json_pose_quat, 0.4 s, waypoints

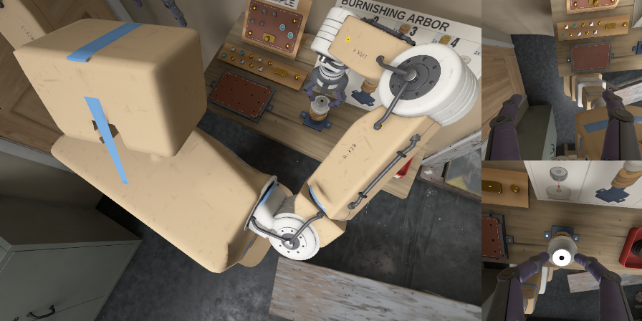R 394 -175 140, 0 0 -100, 12 -99 0, 39, tips 0 -28 146, 0 28 147. L 309 268 359, 0 0 -100, 0 -100 0, 126, tips 0 75 146, 0 -74 147. Base. Camera -3 -258 848, 16 26 -95, 53 -84 -14
{"right": {"position": [0.394, -0.175, 0.140], "rotation": [0.000, 0.998, 0.060, 0.000], "gripper": 0.039, "thumb": [0.000, -0.028, 0.146], "index": [0.000, 0.028, 0.147]}, "left": {"position": [0.309, 0.268, 0.359], "rotation": [0.001, 1.000, 0.000, -0.001], "gripper": 0.126, "thumb": [0.000, 0.075, 0.146], "index": [0.000, -0.074, 0.147]}, "base": [0.000, 0.000, 0.000]}

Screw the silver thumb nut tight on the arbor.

{"right": {"position": [0.394, -0.175, 0.139], "rotation": [0.000, 0.886, 0.463, -0.001], "gripper": 0.033, "thumb": [0.000, -0.023, 0.146], "index": [0.000, 0.022, 0.147]}, "left": {"position": [0.309, 0.269, 0.359]}}
